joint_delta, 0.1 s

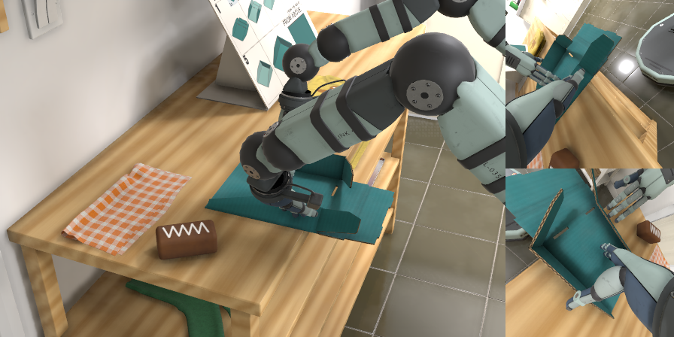R joints 129 1 21 75 4 -51 -81, 552 -88 829, 3 -38 -92, 1 92 -38, 81, tips 12 -4 105, 23 120 81, 1 125 90, -15 122 82. L joints 141 8 4 97 -21 -41 -76, 490 152 828, 1 22 -98, -3 97 22, 22, tips 47 -88 62, 22 -120 82, 6 -125 89, -15 -123 81. Torso joints 563. Base. Camera 185 941 1502, 35 -77 -53, -92 -40 -2

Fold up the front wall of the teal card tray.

R485470485484510478493500t500500500i500500500m512500499r500500500 L497483505491509493512506t500500500i500499500m491487482r500500500 T498 B500500499
